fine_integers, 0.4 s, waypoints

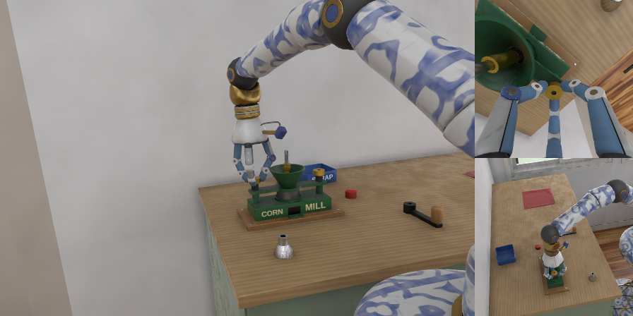R 621 176 111, 0 -4 -100, -16 99 -4, 23, tips 0 -19 147, 17 11 147, -16 10 146. Base. Camera -213 364 369, 96 -17 -23, -19 -98 -8
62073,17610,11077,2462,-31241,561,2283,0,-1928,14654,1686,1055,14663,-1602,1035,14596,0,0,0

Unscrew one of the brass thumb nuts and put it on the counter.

62124,17552,11162,16117,-26713,517,782,0,-576,14002,176,-48,13762,-170,177,13819,11,-12,3
